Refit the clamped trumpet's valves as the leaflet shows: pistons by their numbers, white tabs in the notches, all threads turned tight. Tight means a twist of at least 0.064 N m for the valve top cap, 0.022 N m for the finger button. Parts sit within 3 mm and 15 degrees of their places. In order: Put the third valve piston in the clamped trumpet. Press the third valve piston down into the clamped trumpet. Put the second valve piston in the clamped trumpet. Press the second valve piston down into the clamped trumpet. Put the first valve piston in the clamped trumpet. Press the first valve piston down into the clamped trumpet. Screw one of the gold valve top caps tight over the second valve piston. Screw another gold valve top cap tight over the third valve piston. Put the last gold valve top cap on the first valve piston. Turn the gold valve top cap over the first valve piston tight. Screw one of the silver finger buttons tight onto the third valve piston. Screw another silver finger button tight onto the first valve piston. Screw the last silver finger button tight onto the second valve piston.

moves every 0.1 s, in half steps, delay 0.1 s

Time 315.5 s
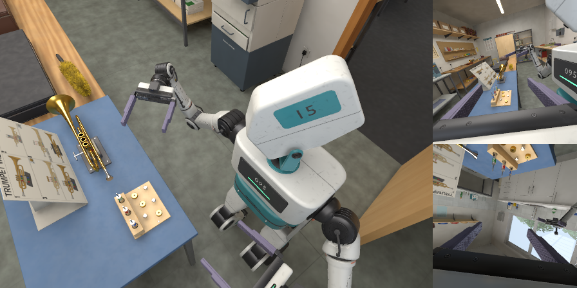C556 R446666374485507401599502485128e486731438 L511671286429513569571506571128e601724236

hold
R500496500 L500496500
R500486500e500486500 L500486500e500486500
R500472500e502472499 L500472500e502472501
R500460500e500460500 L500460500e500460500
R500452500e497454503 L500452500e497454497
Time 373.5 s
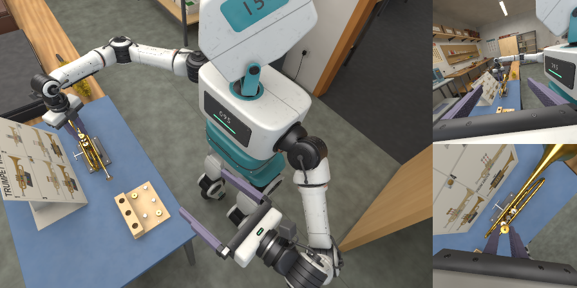C556 R372707393500600499540500592025e417649453 L499636307427513567568506573128e586691279

R485510512500496500500
R497504503500498500500
R500500500
hold
hold
R502508499
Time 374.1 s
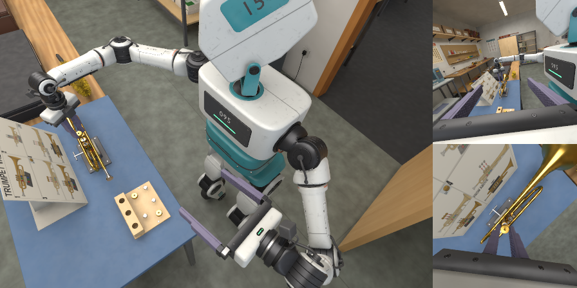C556 R369709396500600500537500593025e417649453 L499636307427513567568506573128e586691279

R502516499
R501518502
R500516500
hold
R500502500
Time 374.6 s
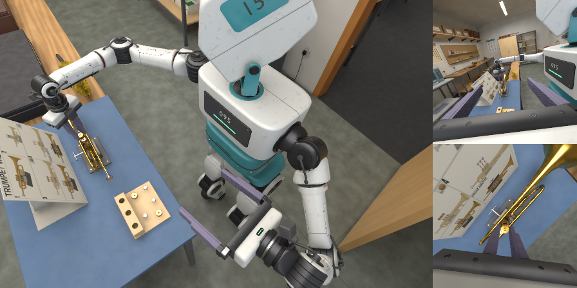C556 R369712396500600500537500593025e417650454 L499636307427513567568506573128e586690279

hold
hold
R500510500
R500518500
R500518500
R500514500
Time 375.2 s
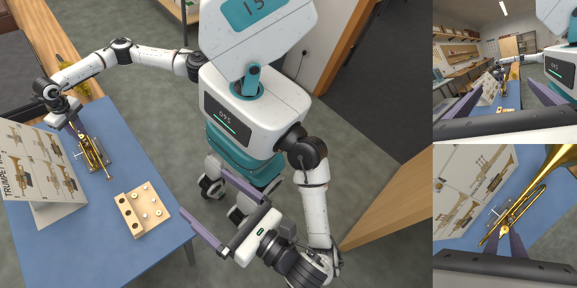C556 R370714396500600500537500593025e417651454 L499636307427513567568506573128e586691279

R500510500
R500508500
R500506500
hold
hold
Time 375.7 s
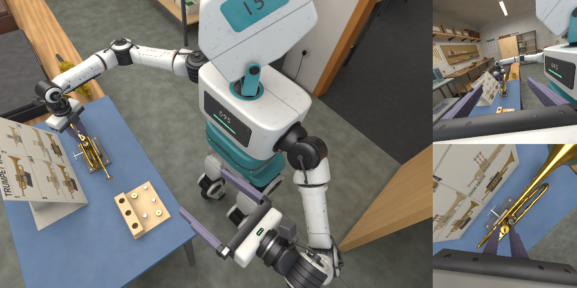C556 R370717396500600500537500593025e417652454 L499636307427513567568506573128e586691279

hold
R500502500
R500504500500506500500
R500502500500532500500
R500500500500558500500
R500500500500570500500
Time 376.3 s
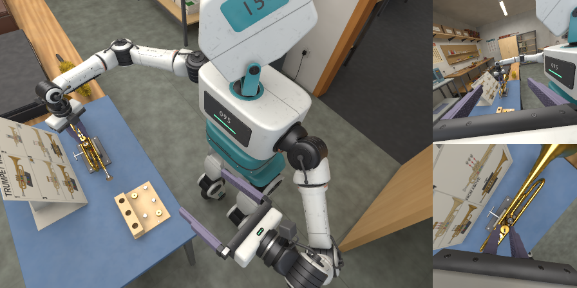C556 R370718396500600500552500585025e417652454 L499636307427513567568506573128e586691279

R500500500500566500500
R500500500500540500500
hold
R500500500500502500500
hold
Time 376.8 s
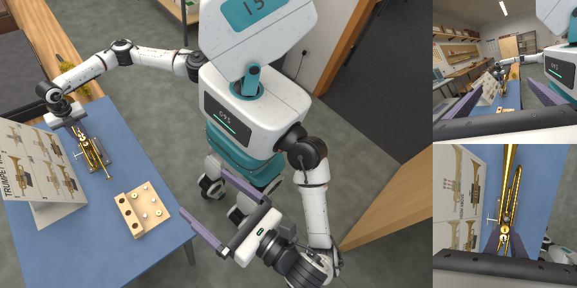C556 R370718396500600500581500559025e417652454 L499636307427513567568506573128e586691279

R500500500500500500510
hold
R499502498
R503504487e498494494
R508506475500500500503
R517506479
R520506488
R508506506
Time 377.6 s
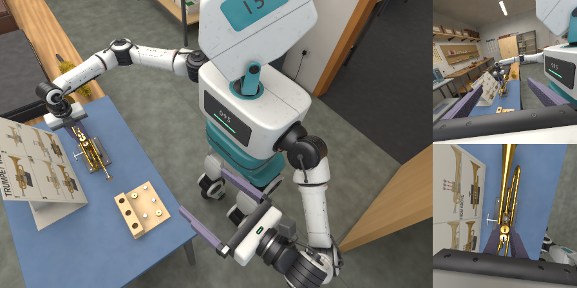C556 R370718396499600502581500558025e417651453 L498636308427513567568506573128e586691279

R476500540498500501494
R472500535
R481500505
R505500472
R525500456500500500500
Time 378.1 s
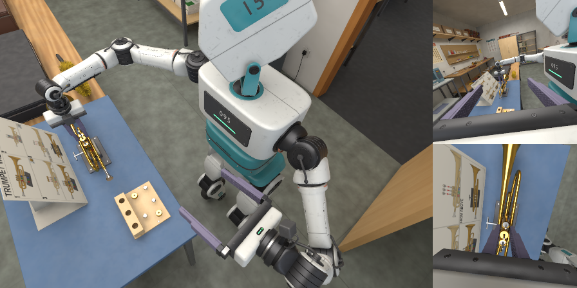C556 R367719398500600500580500559028e417652454 L499636307427513567568506573128e586691278

R526498468
R516498498
R493500529
R473500545
R472500533
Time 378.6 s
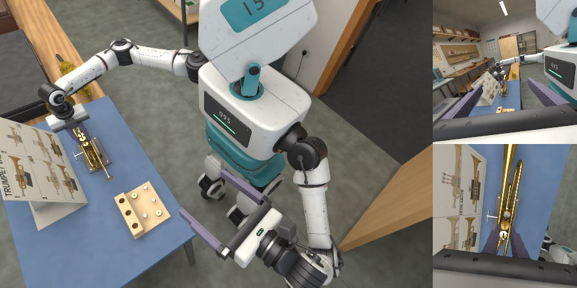C556 R371718395499600499580501560028e417652455 L498637307427513567568506573128e586691278

R485502504
R507500471
R525500456
R526498468
R516498498
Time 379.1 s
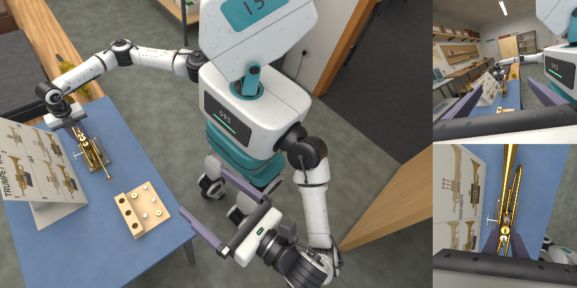C556 R370719394500600501580499559028e417652453 L499636307427513567568506573128e586691279

R493500529
R473502545
R474500532
R485500504
R505500472
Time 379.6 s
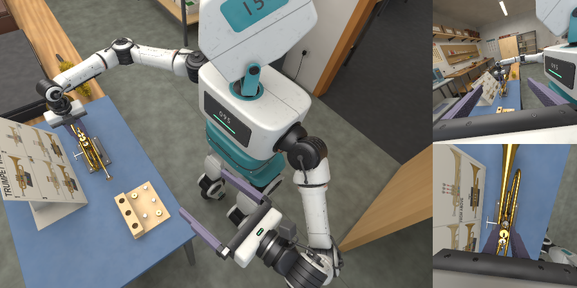C556 R368718399500600500580500559027e417652455 L498636307427513567568506573128e586691278

R525500456
R526500468
R516498498
R493500529
R475500544
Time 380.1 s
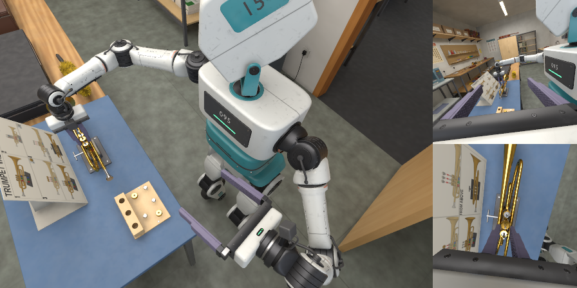C556 R372718393500600500580500560028e417652454 L498637307427513567568506573128e586691279

R474500532
R481502507
R505500474
R525500456
R528498465
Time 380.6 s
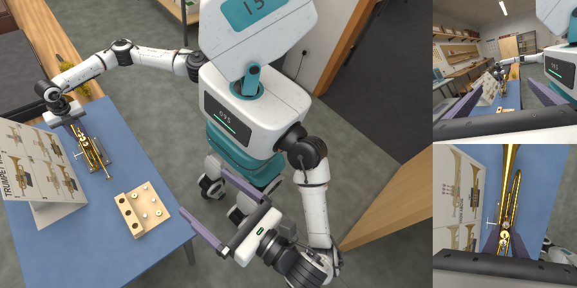C556 R368719397500600501581499559028e417653454 L499636307427513567568506573128e586691279

R519498493
R495500526
R475502544
R472502535
R482502509e494494487
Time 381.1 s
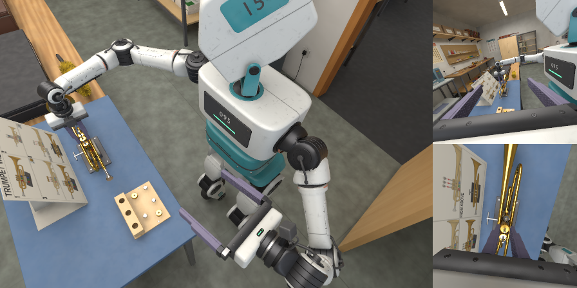C556 R369718397500600499580501560028e417653455 L499636307427513567568506573128e586691278

R501498487
R516492481
R516494483
R507498494
hold
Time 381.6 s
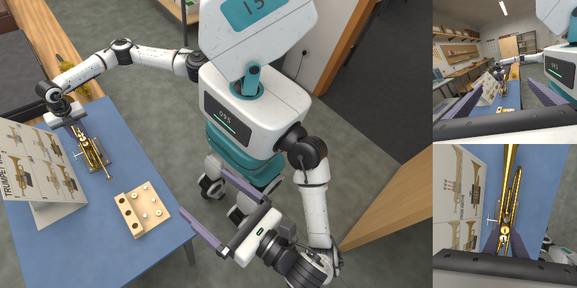C556 R369718396500600500580500559027e417652454 L499636307427513567568506573128e586690279

hold
R500500500500500500473
hold
hold
hold
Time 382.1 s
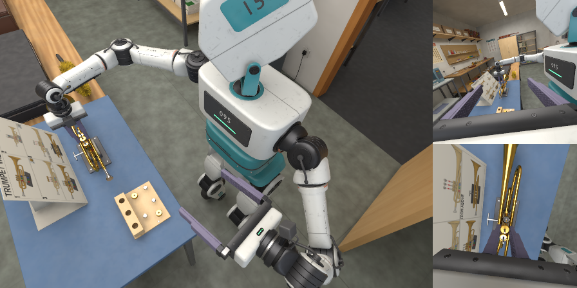C556 R369718396500600500580500559024e417652454 L499636307427513567568506573128e586690279

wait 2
R500500500500518500500
R500500500500552500500
R500500500500558500500
R500500500500530500500
hold
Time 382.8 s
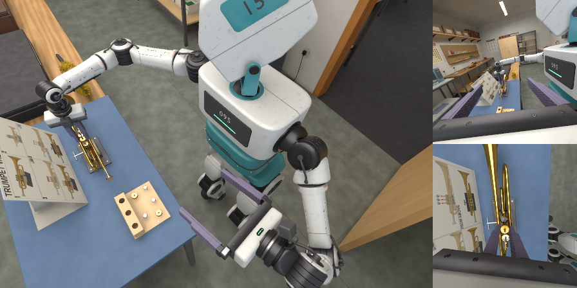C556 R369718396500600500594500535024e417652454 L499636307427513567568506573128e586690279

hold
R500500500500504500510
R500500500500504500508
hold
hold
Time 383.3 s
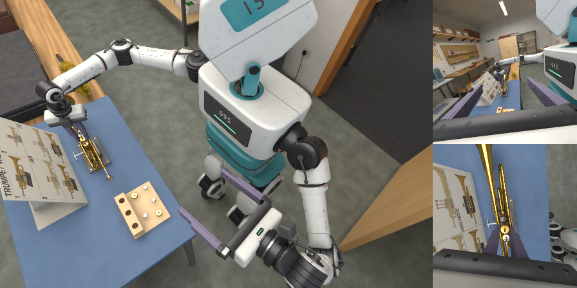C556 R370718396500600500595500532025e417652454 L499636307427513567568506573128e586690279

hold
hold
hold
hold
R500476500500500500503
R503452497
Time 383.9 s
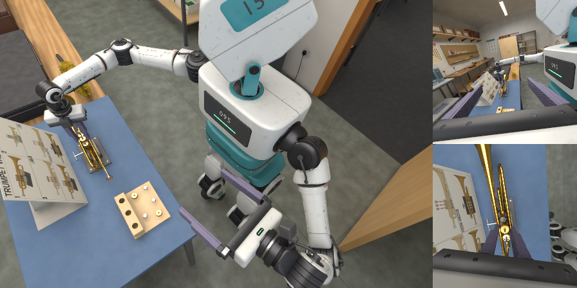C556 R370717396500600500595500531032e417652454 L498636307427513567568506573128e586690279

R522446482
R546454463
R564474447
R576492438
R583500434
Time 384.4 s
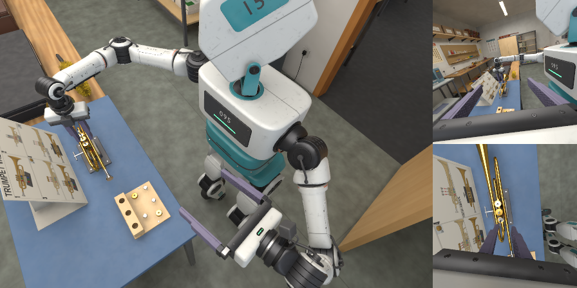C556 R381706387499600500595501531035e416649453 L499636307427513567568506573128e586690279

R583500434e492498471
R581500434e490494463
R581500432
R583500432
R583500434
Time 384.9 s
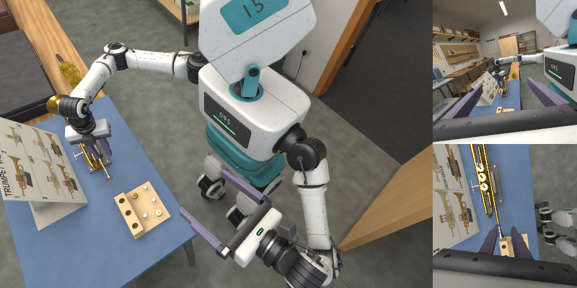C556 R404706368499600501595500531035e414649443 L498636307427513567568506573128e585691278

R581500434
R581500434
R581500434
R581500434
R581502434
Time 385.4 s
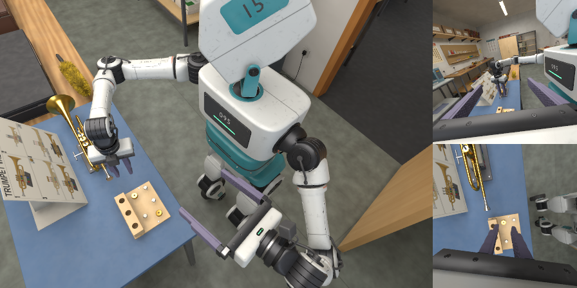C556 R427706350500600501595500531035e413650425 L499636307427513567568506573128e585691278

R581506434
R578520435
R573538441
R558564453
R540584466
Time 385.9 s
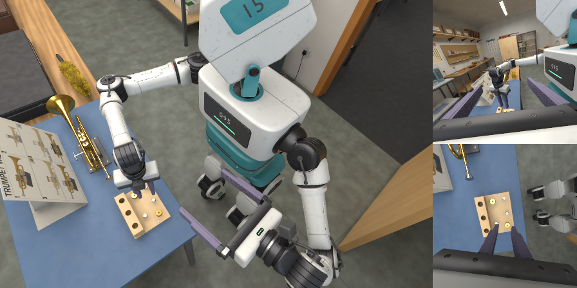C556 R449712333500600501595500531035e419652402 L499636307427513567568506573128e585691278

R524592481
R510588491
R501572498
R500552500
R500526500
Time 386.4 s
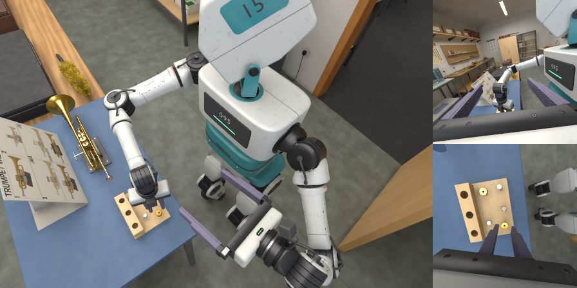C556 R453735329500600501595500531035e423663397 L498636307427513567568506573128e585691278

hold
hold
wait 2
R498518501 Le504496507
R498536501
R500540500
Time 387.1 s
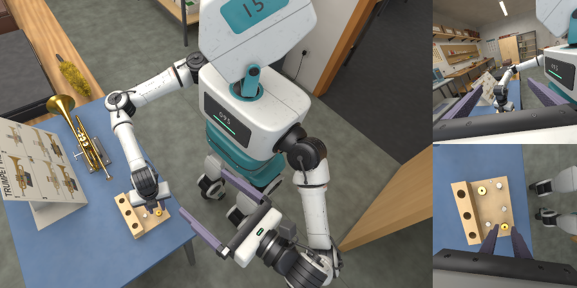C556 R453738329500600500595500531035e423665397 L499636307427513567568506573128e586690278

R500532500
R500516500
hold
R500500500
hold
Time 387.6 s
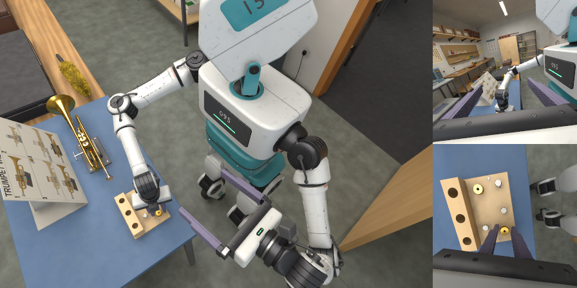C556 R453745329500600500595500531035e424668397 L499636307427513567568506573128e586690279

R500500500500500500465
hold
hold
hold
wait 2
R500476500
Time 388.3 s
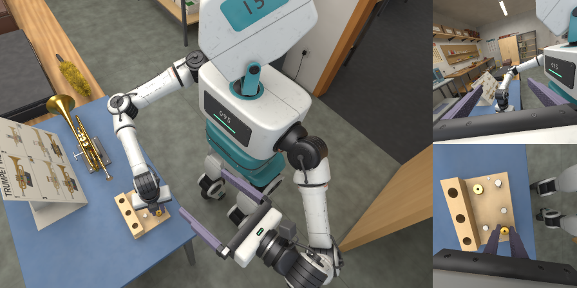C556 R453745329500600500595500531024e424668397 L499636307427513567568506573128e586690279

R500450500
R498428501
R498412501
R491404507
R483404515
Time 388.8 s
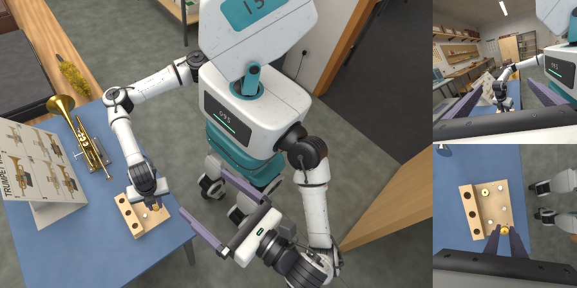C556 R453727329500600500595500531024e422661398 L499636307427513567568506573128e586690279

R466412528
R453424540500496500500
R445446548500484500500
R438466552502472499500
R429482557502470499500
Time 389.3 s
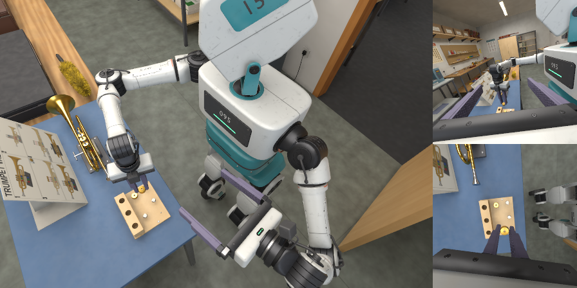C556 R441707339500600499592501539024e417650408 L499636307427513567568506573128e586690279

R424492562500474500500
R423500567500476500500
R421502567502476501500
R421502565502478501500
R420502564500478500500
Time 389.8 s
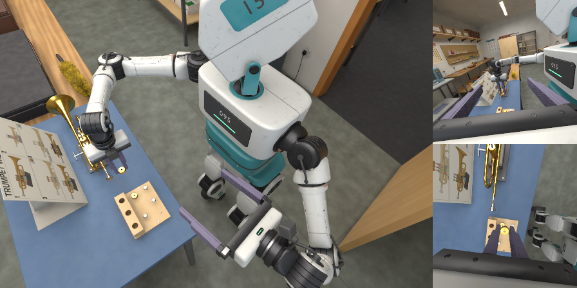C556 R419705357500600500579500561024e413649429 L499636307427513567568506573128e586690279

R421502565500476500500
R421502565501478502500
R421502565501478502500
R421502565502476501500
R421502565502476501500e508488535
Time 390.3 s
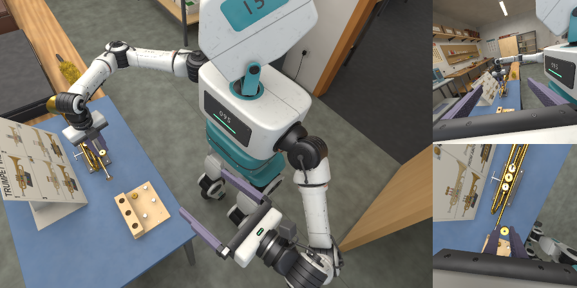C556 R397706375500600499564500577024e415649446 L499636307427513567568506573128e586690279

R421502565500478500500e509488533
R421500565498478501500e507496525
R422502565501478502500
R424504564501478502500
R429502559501478502500
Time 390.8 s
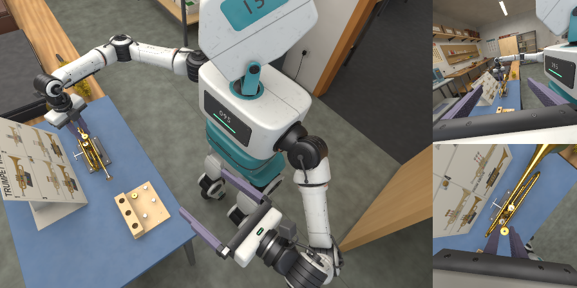C556 R375706393501600499547500589024e417648454 L499636307427513567568506573128e586690279

R448508543501484502500
R468512526501490502500
R484508511
hold
R500500500
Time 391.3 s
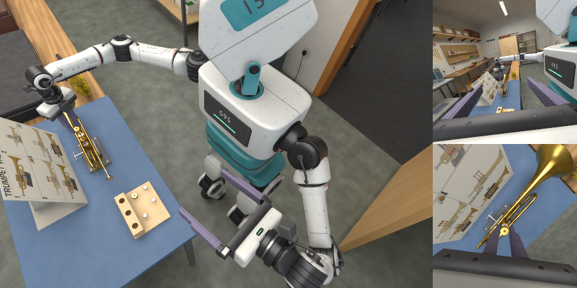C556 R364708402500600499537500593024e417648455 L498636307427513567568506573128e586690279

hold
hold
hold
R502508499
R502516499
R501518502
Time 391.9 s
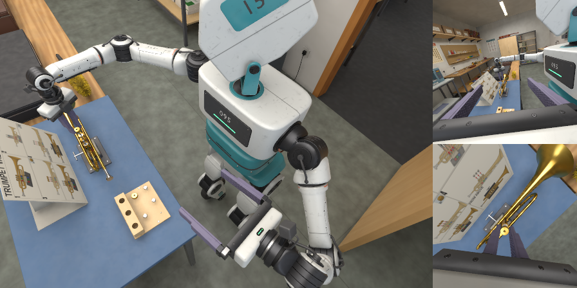C556 R364710402500600500537500593024e417648455 L499636307427513567568506573128e586690279

R501516502
R500510500
hold
hold
R500508500
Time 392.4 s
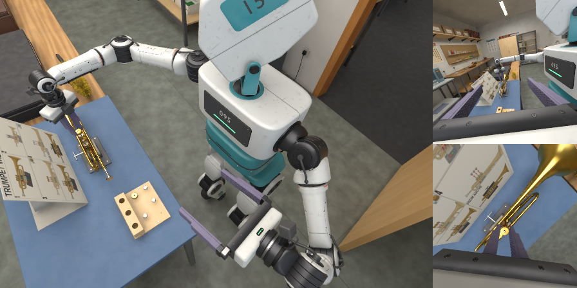C556 R364712402500600500537500593024e417649455 L499636307427513567568506573128e586690279

R500518500
R500518500
R500514500
R500510500
R500508500
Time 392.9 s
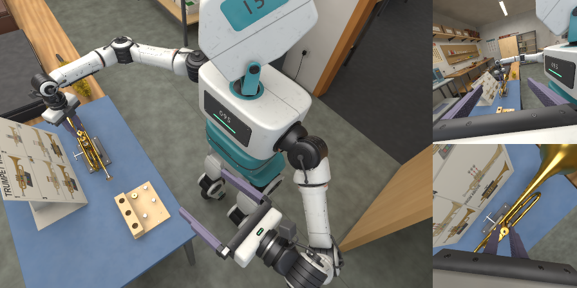C556 R364716402500600500537500593024e417650455 L499636307427513567568506573128e586690279

R500506500
hold
hold
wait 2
R500502500500504500500
R500504500500530500500
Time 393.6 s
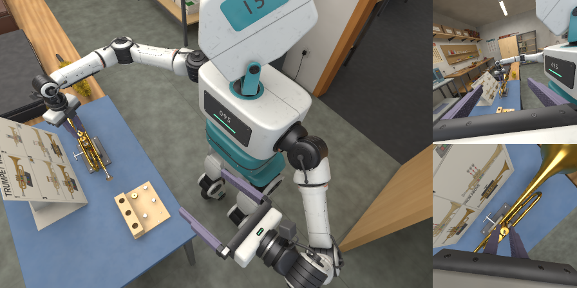C556 R364717402500600500537500593024e417651455 L499636307427513567568506573128e586690279

R502502501500560500500
R502500501500570500500
R502500501500566500500
R502500499500542500500
hold
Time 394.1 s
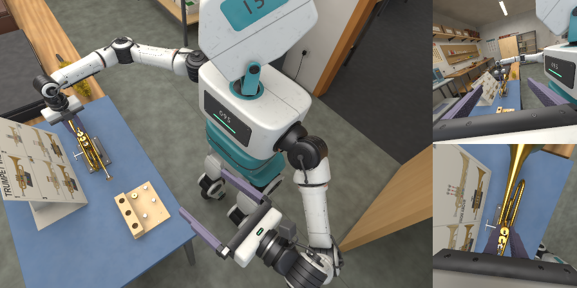C556 R365718402500600500577500564024e418651456 L498636307427513567568506573128e586690279

hold
R500500500500500500510
hold
R501502496
R507504481
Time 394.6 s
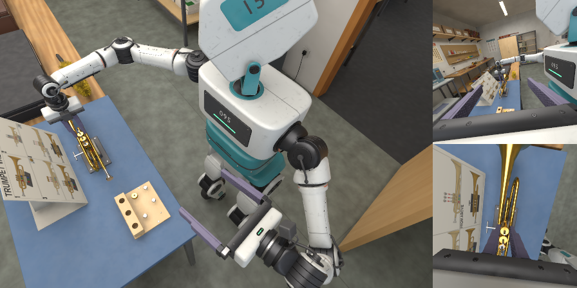C556 R365717402500600500581500559034e418651456 L499636307427513567568506573128e586690279

R511506472
R515504486500500500492
R514502506
R494500531
R475500544
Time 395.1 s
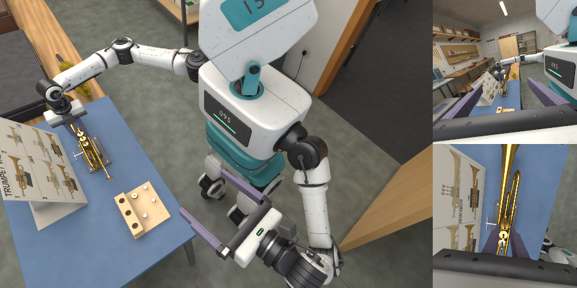C556 R367719399499600499580501559027e418652456 L498636307427513567568506573128e586690279

R474500532
R485500504
R505500474
R525500456
R526500468
